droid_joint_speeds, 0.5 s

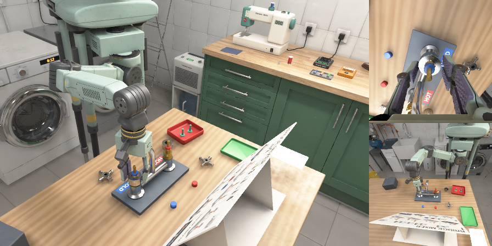R joints 66 110 -84 78 -72 99 69, 749 -233 88, 1 -1 -100, -81 -59 0, 47. Torso joints 599. Base. Camera 1291 -498 681, -65 52 -56, 59 80 6

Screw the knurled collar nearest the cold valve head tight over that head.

[-0.01, -0.12, 0.13, -0.03, -0.14, 0.13, -2.15, 0.61, 0.000, 0.000, 0.000, 0.000]
